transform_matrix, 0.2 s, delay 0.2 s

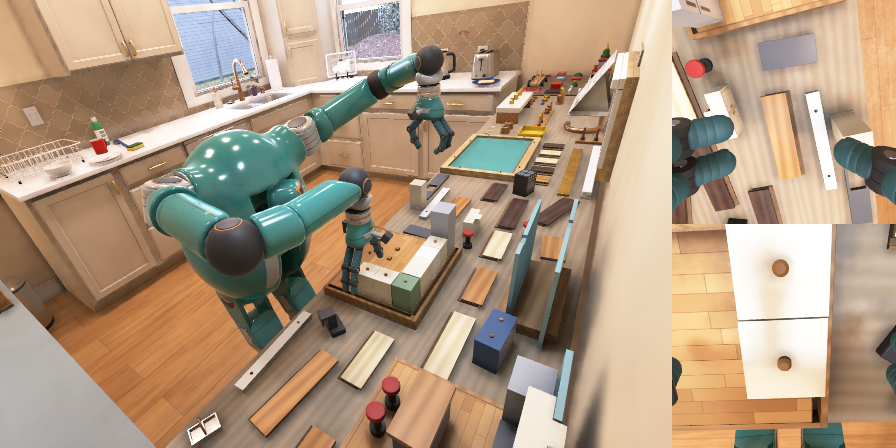R 389 -5 96, 1 1 -100, 1 -100 -1, 126, tips 0 -74 146, 12 73 147, -12 73 147. L 401 361 278, 0 -1 -100, -96 28 0, 57, tips 0 38 135, 12 -36 136, -12 -36 137. Base. Camera 784 -564 639, -55 66 -51, 81 57 -13
right matrix: 1.000 0.010 0.008 0.389 0.010 -1.000 0.009 -0.005 0.008 -0.009 -1.000 0.096; gripper: 0.126; thumb: 0.000 -0.074 0.146; index: 0.012 0.073 0.147; middle: -0.012 0.073 0.147
left matrix: -0.282 -0.959 0.000 0.401 -0.959 0.282 -0.007 0.361 0.007 -0.002 -1.000 0.278; gripper: 0.057; thumb: 0.000 0.038 0.135; index: 0.012 -0.036 0.136; middle: -0.012 -0.036 0.137
base: 0.000 0.000 0.000

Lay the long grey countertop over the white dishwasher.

right matrix: 1.000 0.018 0.008 0.390 0.018 -1.000 0.009 -0.011 0.008 -0.009 -1.000 0.127; gripper: 0.116; thumb: 0.000 -0.065 0.145; index: 0.012 0.064 0.147; middle: -0.012 0.064 0.147
left matrix: -0.103 -0.995 0.002 0.396 -0.995 0.103 -0.007 0.379 0.007 -0.002 -1.000 0.278; gripper: 0.052; thumb: 0.000 0.035 0.134; index: 0.012 -0.033 0.134; middle: -0.012 -0.033 0.134
